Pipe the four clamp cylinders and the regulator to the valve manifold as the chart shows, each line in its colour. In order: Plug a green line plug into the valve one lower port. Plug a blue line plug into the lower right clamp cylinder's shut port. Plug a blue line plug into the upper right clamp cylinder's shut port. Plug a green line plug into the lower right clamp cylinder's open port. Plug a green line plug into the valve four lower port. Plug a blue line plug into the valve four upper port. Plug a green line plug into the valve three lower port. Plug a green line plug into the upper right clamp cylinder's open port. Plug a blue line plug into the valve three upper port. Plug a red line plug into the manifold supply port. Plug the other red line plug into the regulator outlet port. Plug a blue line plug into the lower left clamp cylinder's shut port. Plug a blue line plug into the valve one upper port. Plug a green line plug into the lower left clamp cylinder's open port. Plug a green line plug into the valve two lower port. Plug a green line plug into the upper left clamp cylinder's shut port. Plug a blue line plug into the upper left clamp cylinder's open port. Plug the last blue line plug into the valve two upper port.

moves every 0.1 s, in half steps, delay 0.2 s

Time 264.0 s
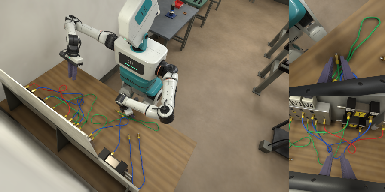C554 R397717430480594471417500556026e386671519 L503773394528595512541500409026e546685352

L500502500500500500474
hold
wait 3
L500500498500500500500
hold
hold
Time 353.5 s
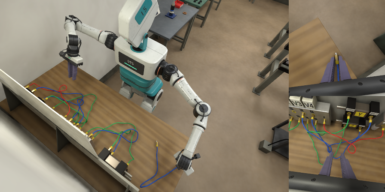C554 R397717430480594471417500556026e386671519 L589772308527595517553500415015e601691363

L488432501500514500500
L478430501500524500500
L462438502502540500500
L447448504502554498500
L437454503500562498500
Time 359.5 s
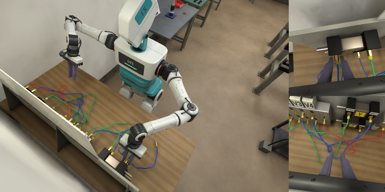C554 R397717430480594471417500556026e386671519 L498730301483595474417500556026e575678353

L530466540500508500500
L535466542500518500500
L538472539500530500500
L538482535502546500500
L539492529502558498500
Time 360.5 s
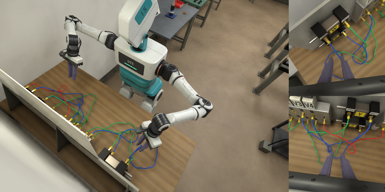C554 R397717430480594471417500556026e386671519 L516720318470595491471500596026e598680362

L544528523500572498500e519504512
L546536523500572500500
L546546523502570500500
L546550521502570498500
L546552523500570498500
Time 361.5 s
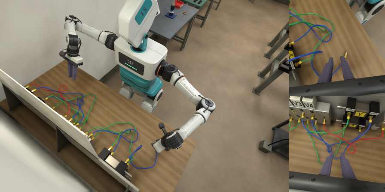C554 R397717430480593471417500556026e386671519 L541742331484595528587500549026e604687365

L519536508500530498500
L510524503500516498500
L504514500
hold
hold
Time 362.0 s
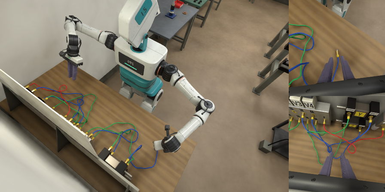C554 R397717430480594471417500556026e386671519 L547751333493595531598500521026e604688365

hold
L497510508
L496524516
L495542526
L495552528502502502500
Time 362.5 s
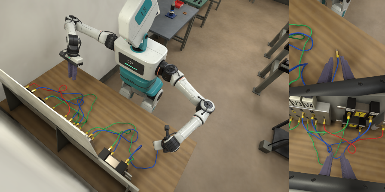C554 R397717430480594471417500556026e386671519 L547754334494595531598500521026e605689366

L498560520
L499560510500500500500e500504500
L500552504
L498538500
L500526500
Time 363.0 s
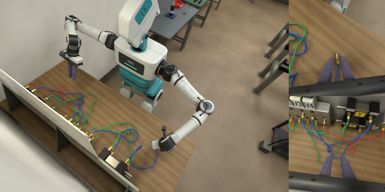C554 R397717430480593471417500556026e386671519 L546770339494595532598500520026e606691367

L500514498
L500508500
hold
hold
L500502500500500500474
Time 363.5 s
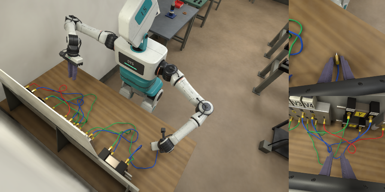C554 R397717430480593471417500556026e386671519 L546774339494595532598500520026e605692366

hold
hold
hold
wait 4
L500490502
L500478502
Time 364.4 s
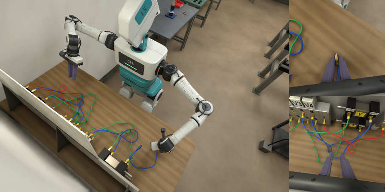C554 R397717430480594471417500556026e386671519 L546774339493595532598500520015e605692366

L500458500
L500440500
L496426500500496500500
L488420503502492500500
L469424507502484500500
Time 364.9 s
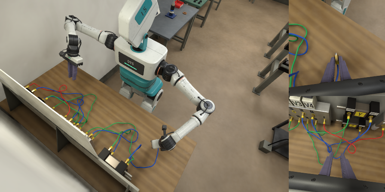C554 R397717430480594471417500556026e386671519 L546761339493595531598500521015e607690367

L448432512500472500500
L426442518500458500500
L411450520500448500500
Re500500498 L401454521500442500500e474484483
L399454521500440502500
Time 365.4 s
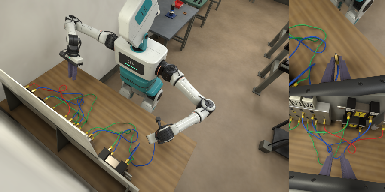C554 R397717430480594471417500556026e386671519 L530743343484595528586500551015e603687365

L399454521500440502500
L401454521500440502500
L401454519500438502500
L401456519500438502500
L401456521500440502500e432466476
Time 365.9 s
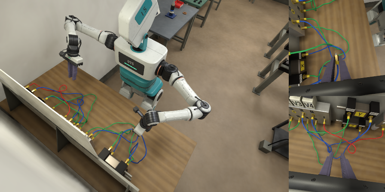C554 R397717430480594471417500556026e386671519 L502730349472595514545500590015e592682358

L401456521500440500500e422456479
L401460519500438500500
L401468519500436502500
L399478521500436502500
L399486521500436502500
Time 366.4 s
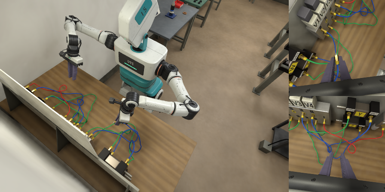C554 R397718430480594471417500556026e386671519 L477720354469595498494500600015e574673353

L399502521500436502500
L403516519498436502500
L411534518498440502500
L422550517500448502500
L438568511500460502500
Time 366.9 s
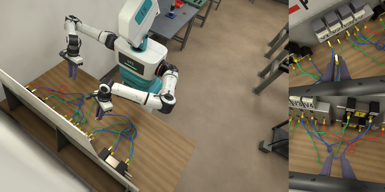C554 R397717430480593471417500556026e386671519 L448721360477595479434500575015e536665357

L453578505500470502500
L470574497500482502500
L481564490500492500500e479526506
L487546486
L489528487
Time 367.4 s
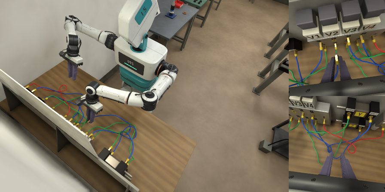C554 R397717430480593471417500556026e386671519 L436740360482595474418500557015e521672362

L491514489
L495504489
L497500494
hold
hold
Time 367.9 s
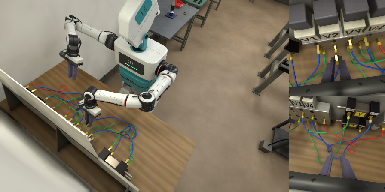C554 R397717430480593471417500556026e386671519 L434744358482595474418500557015e519674363

hold
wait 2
L497500492500498500500
L492500483
L485500474500498500500
L479500469500498500500
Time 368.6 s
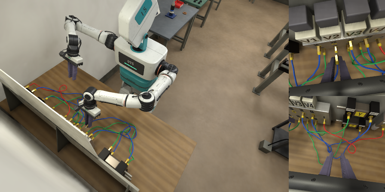C554 R397717430480593471417500556026e386671519 L433744356483595474417500556015e519674363

L481500472
L485498476
L486496480
L486496480
L486496478
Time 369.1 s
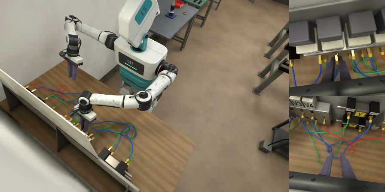C554 R397717430480593471417500556026e386671519 L428744349483595475417500556015e514676365

L486496478
hold
hold
L497498494
L500500498
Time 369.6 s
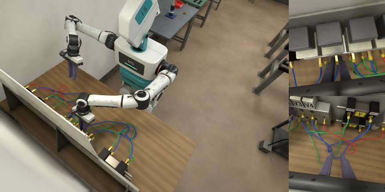C554 R397717430480593471417500556026e386671519 L427744348484596476417501555015e513677367

L502500500
hold
hold
L500500500500498500511
hold
hold
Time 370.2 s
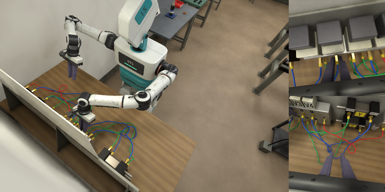C554 R397717430480594471417500556026e386671519 L427744348483595474417500556015e514677366

hold
L502498502
L505494507
L511486513
L517474526
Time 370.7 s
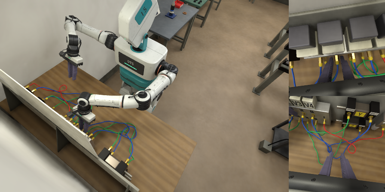C554 R397717430480594471417500556026e386671519 L428744348483595474416500555026e514677366

L526462535
L538450537
L549440530500500500500
L559434513
L567434496498500500500
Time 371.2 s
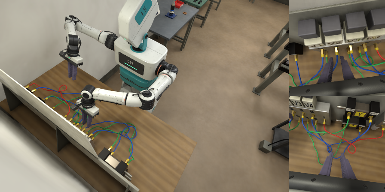C554 R397717430480594471417500556026e386671519 L435734356482595473416500555026e523668362

L578442485496500502500
L587454478496500502500
L596466473498500502500
L600472471498502502500
L604476470496500502500e608494492
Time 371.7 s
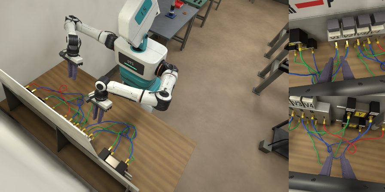C554 R397717430480594471417500556026e386671519 L456718354480593470417500555026e545662356

L604476470496500502500
L604476470496500502500
L602476469496500502500
L590478474496500502500
L575480478
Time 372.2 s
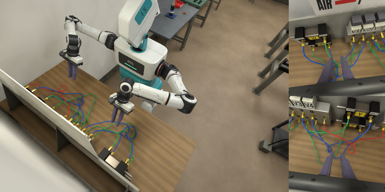C554 R397717430480594471417500556026e386671519 L484711346476591466417499556026e576663356

L554486484498500498500
L533492490498500500500
L517496494
hold
hold
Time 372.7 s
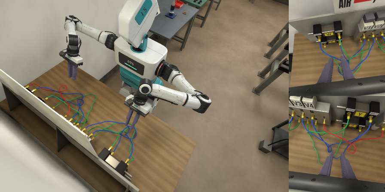C554 R397717430480594471417500556026e386671519 L500707341475590464417499556026e589667360

hold
R504500504498500502500
R505498507494500503500
R507498509493500505500
R507500509493500505500
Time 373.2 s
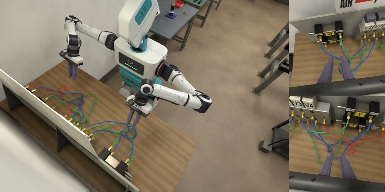C554 R398717431479593469417500556026e387672521 L500707341475590464417500556026e589666360

R507500509494500503500
R505498509494500503500
R504498504
R502500500
hold
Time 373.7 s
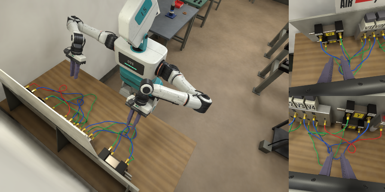C554 R399717433476590464417500556026e388675525 L500707341475590464417500556026e589666360

hold
hold
hold
hold
hold
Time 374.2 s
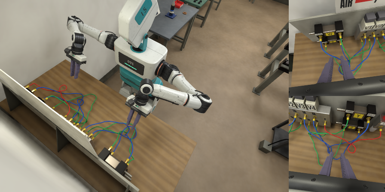C554 R399717433475590464417500556026e388675525 L500707341475590464417500556026e589666360

hold
hold
hold
hold
hold
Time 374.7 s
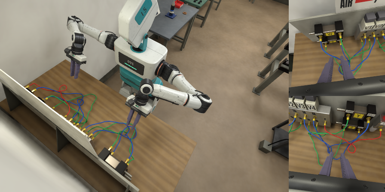C554 R399717433476590464417500556026e388675525 L500707341475590464417500556026e589666360

done
